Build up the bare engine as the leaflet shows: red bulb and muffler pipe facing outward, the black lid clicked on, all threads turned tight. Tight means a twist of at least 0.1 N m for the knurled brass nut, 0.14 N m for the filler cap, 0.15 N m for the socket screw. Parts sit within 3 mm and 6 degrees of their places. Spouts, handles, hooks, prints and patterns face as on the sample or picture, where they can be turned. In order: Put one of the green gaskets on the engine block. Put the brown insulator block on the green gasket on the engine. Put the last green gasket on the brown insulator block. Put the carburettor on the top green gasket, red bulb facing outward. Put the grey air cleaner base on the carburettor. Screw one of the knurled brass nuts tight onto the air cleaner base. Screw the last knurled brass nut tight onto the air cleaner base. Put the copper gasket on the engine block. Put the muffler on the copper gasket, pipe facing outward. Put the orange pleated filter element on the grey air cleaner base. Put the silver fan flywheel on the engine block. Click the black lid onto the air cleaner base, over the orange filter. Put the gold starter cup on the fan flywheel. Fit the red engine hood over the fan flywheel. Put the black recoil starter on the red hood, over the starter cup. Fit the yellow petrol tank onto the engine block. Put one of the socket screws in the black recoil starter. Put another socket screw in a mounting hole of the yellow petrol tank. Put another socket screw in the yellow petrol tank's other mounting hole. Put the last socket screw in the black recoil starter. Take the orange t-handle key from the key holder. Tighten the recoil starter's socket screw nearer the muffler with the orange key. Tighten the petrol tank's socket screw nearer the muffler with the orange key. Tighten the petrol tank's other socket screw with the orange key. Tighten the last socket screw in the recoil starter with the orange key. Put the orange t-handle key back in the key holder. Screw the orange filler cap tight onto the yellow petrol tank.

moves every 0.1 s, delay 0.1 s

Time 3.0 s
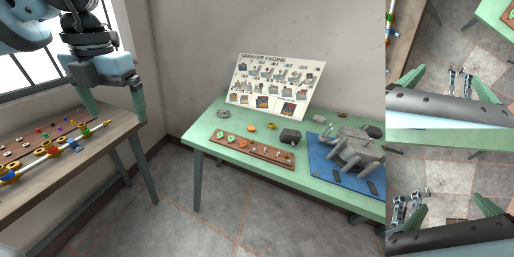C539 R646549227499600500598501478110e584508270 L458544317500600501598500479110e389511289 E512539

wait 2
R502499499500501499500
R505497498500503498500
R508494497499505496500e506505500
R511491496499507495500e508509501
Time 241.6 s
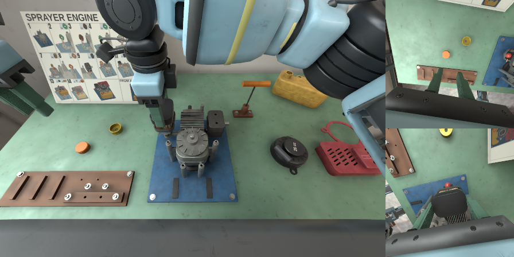C555 R480568310501600500498500600072e555522298 L420554300500600500599500490033e363522253 E500554

R500503500
R500503500
R500504500
R500504500
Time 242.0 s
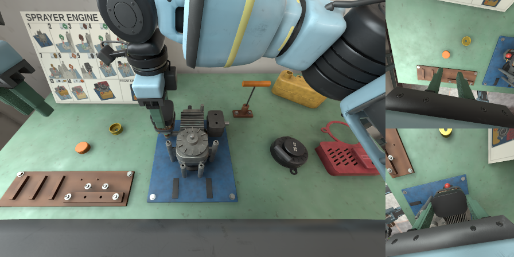C555 R480570310501600500498500600072e555523298 L420554300500600500599500490033e363522253 E500554

hold
hold
hold
R500505500
R501509500500500501500
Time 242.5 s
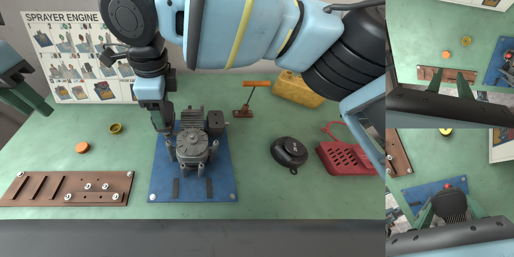C555 R480570310501600500498500600072e556524298 L420554300500600500599500490033e363522253 E500554

R501508500
R500505500
hold
hold
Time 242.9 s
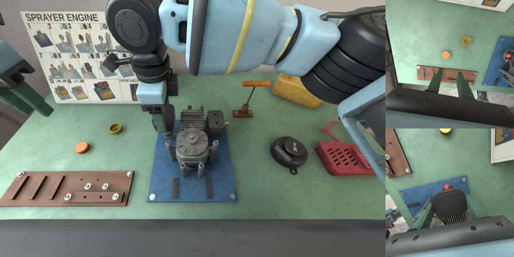C555 R480573310500600500498500600072e556525298 L420554300500600500599500490033e363522253 E500554

hold
R500503500
R500504500
R500505500
R500506500 L500500501
R500507500
R500508500
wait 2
R500510500
hold
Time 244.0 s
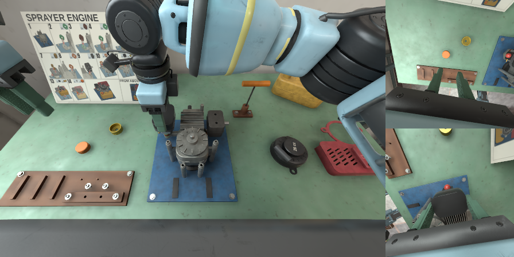C555 R480573310500600501498499600072e556526299 L420554300500600501599500490033e363522253 E500554

R500511500
R500512500
hold
hold
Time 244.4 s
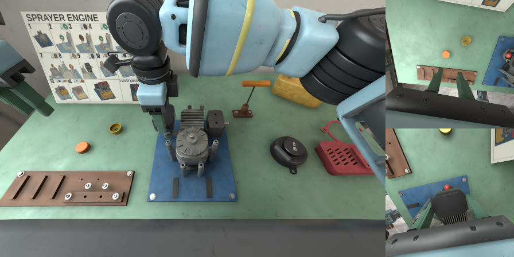C554 R480574310500600501498499600072e556526299 L420554300500600501599500490033e363522253 E500554

hold
R500506500
R500502500
R500500500
hold
R500499500
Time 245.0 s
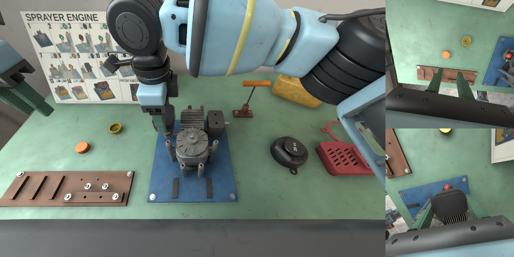C555 R480574310500600501498499600072e556526299 L420554300500600500599500490033e363522253 E500554

hold
hold
R500498500
hold
hold
R500500500500500500500
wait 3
R500500500500500500510
R500500500500500500508
hold
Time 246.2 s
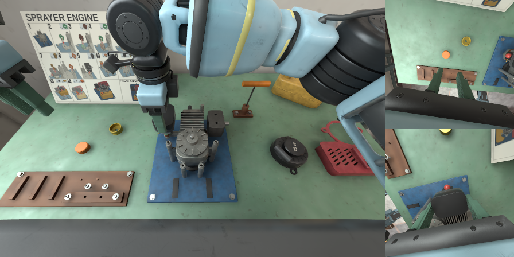C555 R480574310500600501498499600081e556526299 L420554300500600500599500490033e363522253 E500554

hold
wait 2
R501488500 L504509505
R505476500 L508519510500501500500
R521475498 L513530516500502500500
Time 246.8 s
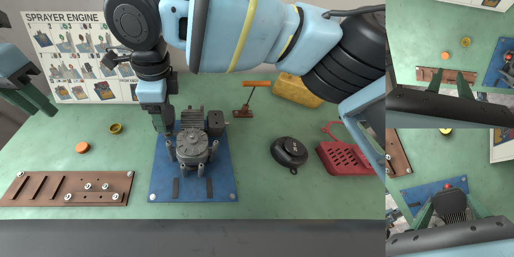C555 R481570310500600501498499600080e557525298 L421556302500600500599500489033e363522253 E500554

R540481495 L517538520500502500500
R551488495499500500500e548495497 L520541522500503500500
R555493495e551498494 L520541523500503500516
R555495494e551501491 L519542522501502500500
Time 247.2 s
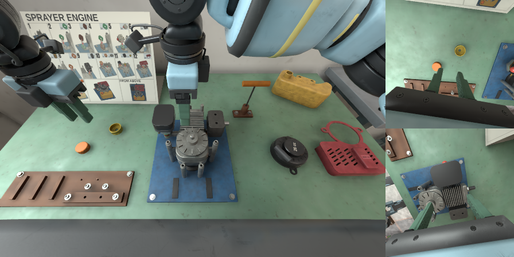C555 R498563308500600500498500600080e571522298 L428573310500600500599500486034e367526261 E500554

R555495493e552502487 L517540521501502500500
R555494493500499499500e551501483 L513530516
R555495494e549495478 L509518509500501500500e508504510
R554494494e548490473 L504507504
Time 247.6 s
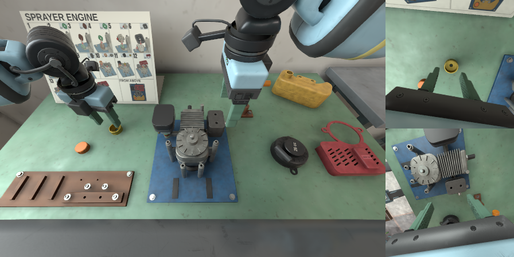C555 R522560305501600501497499600080e594522292 L435588318500600500599500483049e373531270 E500554

R554494494e546496471
R554495493e543504470
R554495494e540506468
R555494494e537507466 L500500500
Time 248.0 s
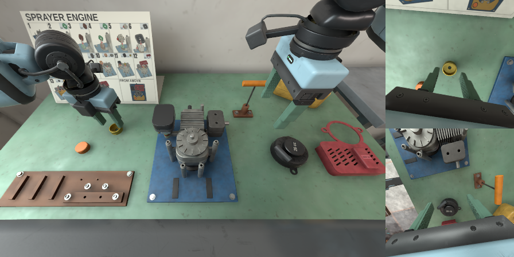C555 R546558303501600500497500600080e614521279 L436589319500600500599500483049e374531272 E500554

R555494494499499500500e535509464
R555495494e531509463
R552495494500500499500e526507464
R539496495e517503473
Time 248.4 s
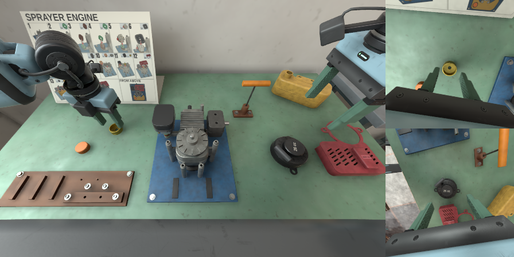C555 R570555300501600499496501600080e630525263 L436589319500600500599500483049e374531272 E500554

R523498497e510504484
R510499500e504503494
Re501499498
R500500500
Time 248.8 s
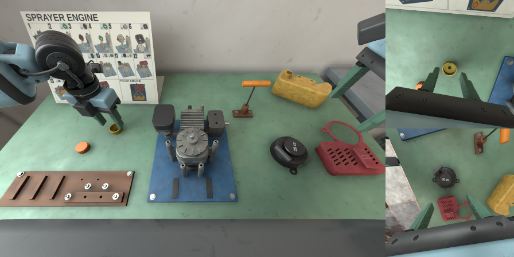C555 R579555300501600500496500600080e636527255 L436589319500600500599500483049e374532272 E500554

hold
L500501500
L500511500
L499520500
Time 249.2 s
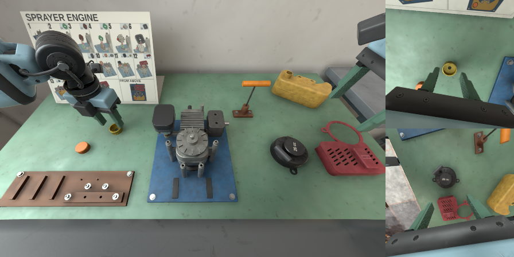C555 R579555299502600500496500600080e636526254 L436590319500600500599500483049e374531272 E500554

L499519500
L500512501
hold
L500501500
